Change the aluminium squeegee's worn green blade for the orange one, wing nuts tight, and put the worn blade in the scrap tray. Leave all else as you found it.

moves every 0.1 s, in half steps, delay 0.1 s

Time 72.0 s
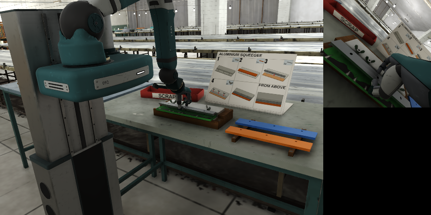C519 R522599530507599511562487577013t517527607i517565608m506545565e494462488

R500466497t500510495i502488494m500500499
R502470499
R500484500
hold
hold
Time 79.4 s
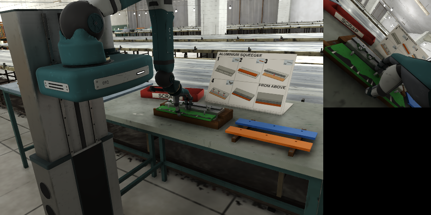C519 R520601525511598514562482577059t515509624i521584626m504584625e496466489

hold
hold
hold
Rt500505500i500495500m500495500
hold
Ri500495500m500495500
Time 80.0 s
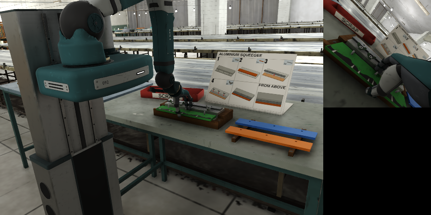C519 R520601525511598514562482577052t515513624i521580626m504580625e496467489

Rt500504500i500495500m500495500
Rt500504500i500495500m500495500
Rt500504500i500495500m500501500
R499500498t500504500i500494500
Rt500504500i500494500
Rt500505499i500495499m500497500
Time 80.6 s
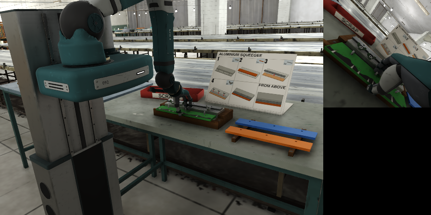C519 R520601525511598514562482577042t515519624i521575626m504578625e496467489

Rt501515497i500488497m500493499
Rt502526493i499482495m500490498
Rt502528492i499480494m500490497
Rt502528492i499478494m500488497
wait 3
R499494498
R499488498
R500480500
R499474498
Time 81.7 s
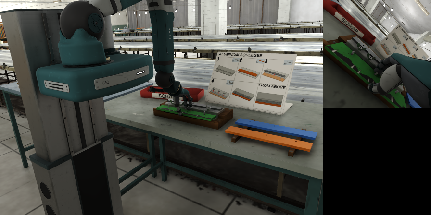C519 R520600525511598514562482577041t515520624i521575626m504578626e495465488

R499468498
R500464500
R500464500
R500466500
R500478500
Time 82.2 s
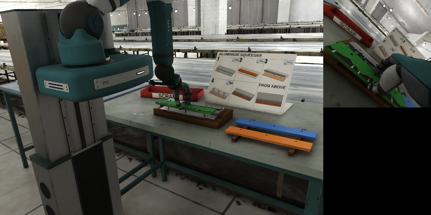C519 R520592525511598514562482577041t515520624i521575626m504578626e493457485

hold
hold
hold
B496500500
B484500500
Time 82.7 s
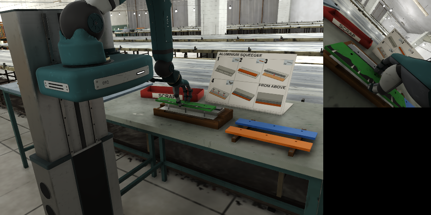C519 R520590525510598514562482577041t515520624i521575626m504578626e492456485

R496498501 B468500500
B455500500
B447500499
B446500499
B451500499
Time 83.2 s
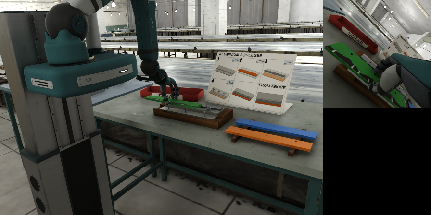C519 R501590540511598514562482577041t515520624i521575626m504578626e474456499

B462500500
B478500500
hold
hold
hold
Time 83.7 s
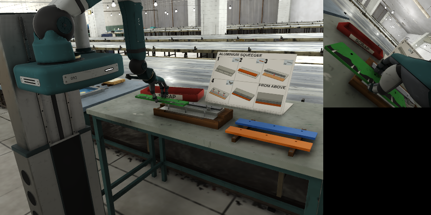C519 R494590546510598514562482576041t515520624i521575626m504578626e466456505

hold
hold
hold
hold
R506486508506500495500
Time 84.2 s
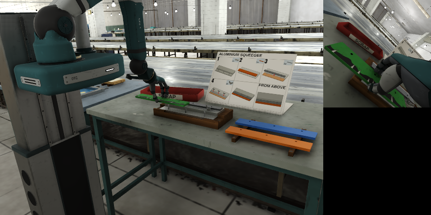C519 R493590546510598514562482576041t515520624i521575626m504578626e466456505

R509474521512498490500
R512470545517494486500
R508472569517492486500
R497484591511488491500
R486496605506486495500
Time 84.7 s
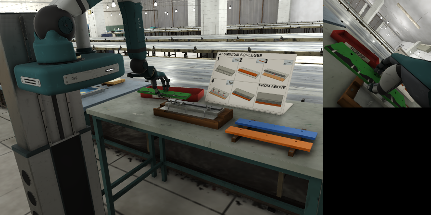C519 R496584560519595526555468577041t515520624i521575626m504577626e463457508

R486504611503486497500
R490506613502486499500
R497506612500490500500
R505508613501492502500
R518512610498494501500
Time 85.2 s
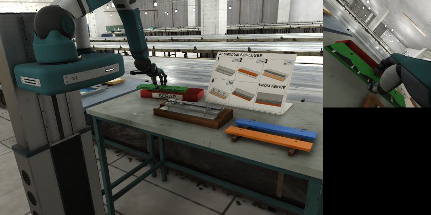C519 R495586590516594529546467582041t515520624i521574626m504577626e459466517

R527514608498496501500
R537516604497498503500
R543516602497498503500
R544516596497500503500
R540516586498500501500
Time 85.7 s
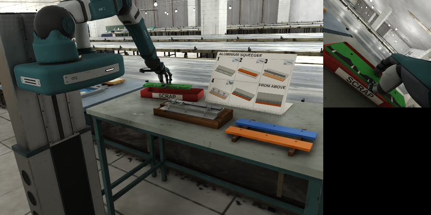C519 R505591617513596526545471585041t515520624i521574626m504577626e459486522

R532512567498500501500
R526506546
R515502524500500500500
hold
hold
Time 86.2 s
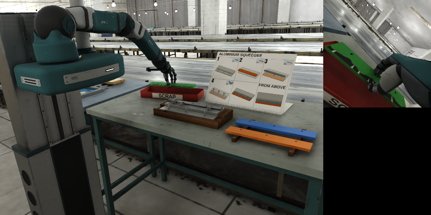C519 R511593628513596524545473585041t515520624i521574626m504577626e460502523

hold
R499512498
R499530498
R499546498
R500550500
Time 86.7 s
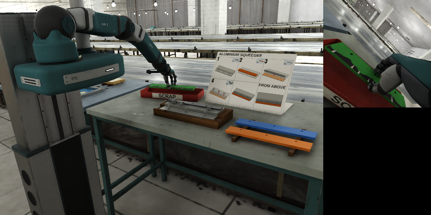C519 R511599628513596524545473585041t515520624i521574626m504577626e460508523

R500548500
R500538500502500499500
R500526500
R500516500
R499508498
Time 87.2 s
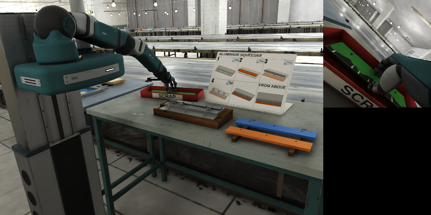C519 R511608628513596525545472585041t515520624i521574626m504577626e458522521

hold
R500498500
hold
hold
Rt502521495i500484496m500491498
Rt501507499i500494499m500497499
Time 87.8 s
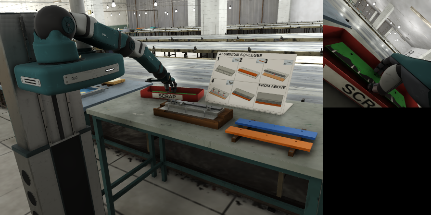C519 R511608628513596525545472585041t515520624i521574626m504577626e458523521

Rt500499500i500501500m500501500
Rt500497500i500503500m500503500
Rt500495500i500506500m500506500
Rt500490500i500510500m500508500
Ri500507500m500504500
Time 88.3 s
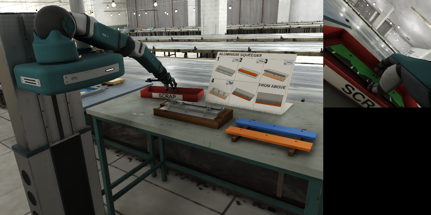C519 R511608628513596525545472585050t515516624i521579626m504582626e458523521

hold
Rt500495500
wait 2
Rt501496500
Rt501496500
Rt501496500
R500500500
R500486500
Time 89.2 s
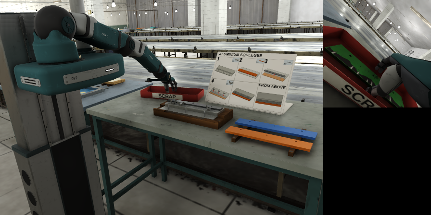C519 R511608628513596525545472585060t515509624i521584626m504585626e458522521

R499468498t500496501
R500438500t499500500
R499422496t500502500
R494418474t500503500
R488432445500502500500t500502500
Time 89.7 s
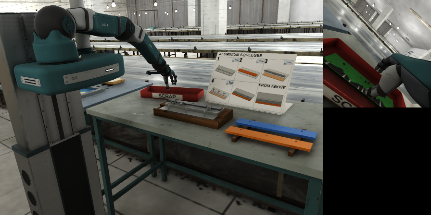C519 R510593626513596525545471585061t515508624i521584626m504585626e460499523

R482458416
R478482399498504501500
R477496391498504501500
R479498390500506500500
R478500389500506500500
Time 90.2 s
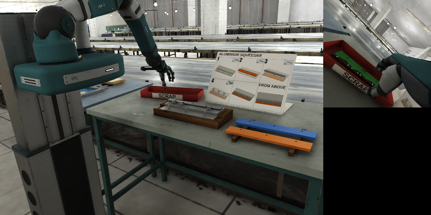C519 R504587601515595526548470583060t515509624i521584626m504585626e461473518

R477498391500506500500
R477498391498506501500
R477500391498506501500
R479500390500508500500
R479500390500508500500
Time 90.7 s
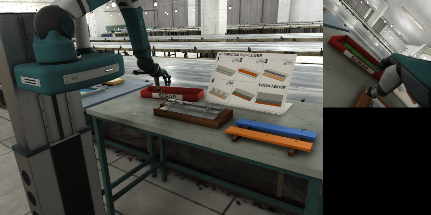C519 R498586572517595526553469579060t515509624i521584626m504585626e462461511

R479500390500508500500
R480500392499508498500
R481500402500508500500
R484498415500508500500
R487500435500506500500
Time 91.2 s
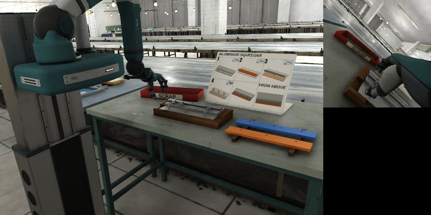C519 R492585546519595525558469575060t515509624i521584626m504585626e465456506

R493502454500506500500
R498502476
hold
hold
R500500500
hold
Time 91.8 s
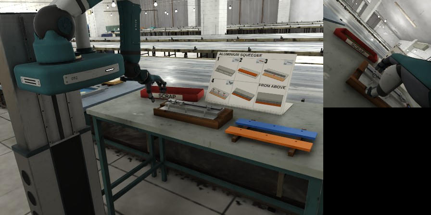C519 R491585540520595525560468574060t515509624i521584626m504585626e467456505

B504500500
B512500500
B521500500
B529500500
B537500500
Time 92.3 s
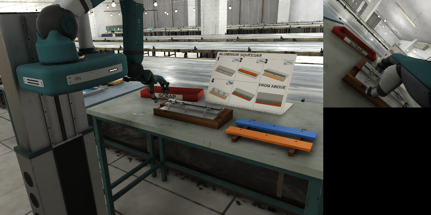C519 R497585536520595524560469574060t515509624i521584626m504585626e473456500

B544500500
B551500500
B557500500
B562500500
B567500500
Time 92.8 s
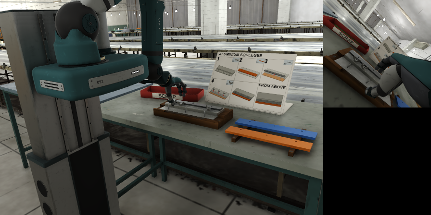C519 R518585519520595524560469574060t515509624i521584626m504585626e494456483

B570500500
B572500500
B573500500
B573500500
B572500500
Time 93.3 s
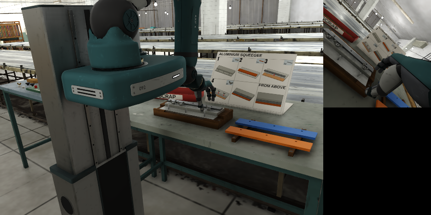C519 R548585495520595524560469574060t515509624i521584626m504585626e524456459

B570500500
B567500500
B563500500
B558500500
B552500500
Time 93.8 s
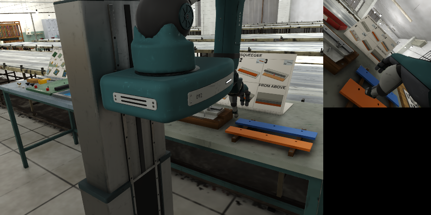C519 R575585474520595525560469574060t515509624i521584626m504585626e551456438

B545500500
B538500500
B529500500
B521500500
B513500500
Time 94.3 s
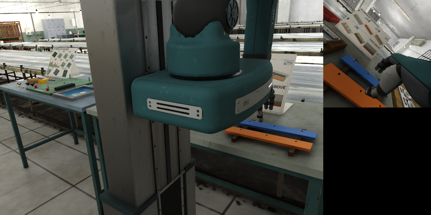C519 R589585462520595525560469574060t515509624i521584626m504585626e565456427

hold
hold
hold
hold
hold
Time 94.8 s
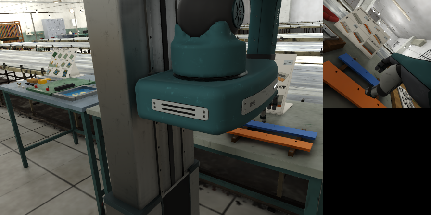C519 R590585462520595524560469574060t515509624i521584626m504585626e566456426

R499518498497500503500
R496540498494500505500
R497556497491500508500
R497562497488500507500
R497560497488500507500
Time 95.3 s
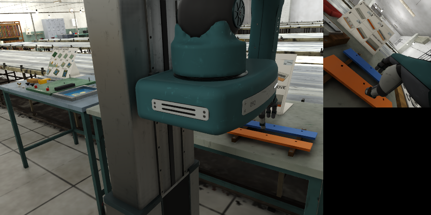C519 R590596461515597518561476575060t515509624i521584626m504585626e569463429

R497552497492500506500
R499540498494500505500
R499532498
R500522500
R499514498
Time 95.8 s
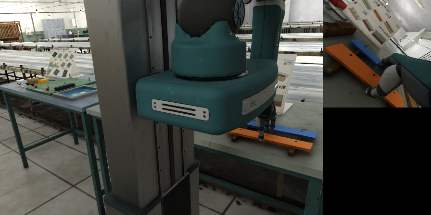C519 R589606460511598514562482577060t515509624i521584626m504585626e571471432

hold
hold
hold
Rt500505500i500496500m500495500
hold
Rm500495500
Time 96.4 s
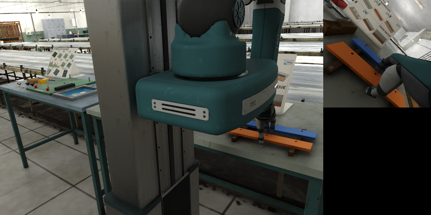C519 R589607460511598514562482576054t516512625i521582626m504581626e571472432

R500500500t500504500i500495500m500494500
Rt500504500
Rt500504500i500495500m500494500
Rt499504500i500494500m500499500
R499502498498500501500t499504500i500494500
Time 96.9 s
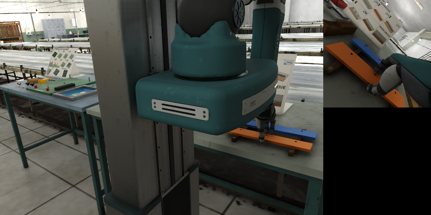C519 R589607460512598514562482576044t515517625i521575626m504577626e571472432

Rt500499500i500493500
Rt500505499i500494499m500496499
Rt501516497i500488497m500493498
Rt502527493i500482494m500490497
Rt502529492i500480494m500489497
Rt502529492i499479494m500488497
hold
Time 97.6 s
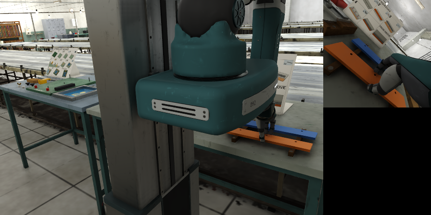C519 R589607460511598514562482577041t515519624i521573626m504576625e571472432

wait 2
R500496500
R500488500
R501476502
R501466502502500499500
R503456503503500497500
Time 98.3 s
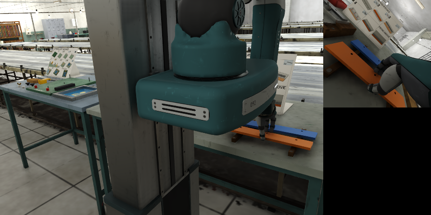C519 R589603460511598514562482577041t515519624i520573626m503576626e570468430

R506448508505500496500
R510442512508500494500
R513438515509500492500
R513442515511500494500
R513450515511502494500
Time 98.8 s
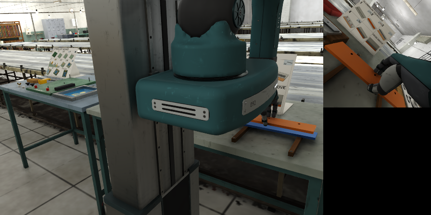C519 R592588464517597520561474575041t515519624i520573626m503576626e566456426

R512460511508500494500
R508470506506500495500
R504482505
hold
hold
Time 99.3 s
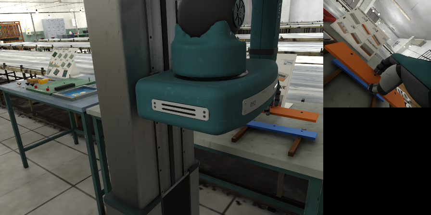C519 R594582466520595525560468573041t515519624i520573626m503576626e565452424

hold
B498500500
B491500500
B480500500
B468500500
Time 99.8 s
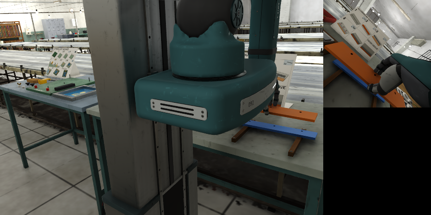C519 R591582468520595525560468573041t515519624i520573626m503576626e562453427

B458500500
B450500500
B443500500
B437500500
B432500500
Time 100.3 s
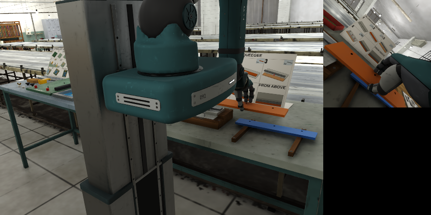C519 R570582485520595525560468573041t515519624i520573626m503576626e541453443

B431500500
B431500500
B432500500
B435500500
B441500500
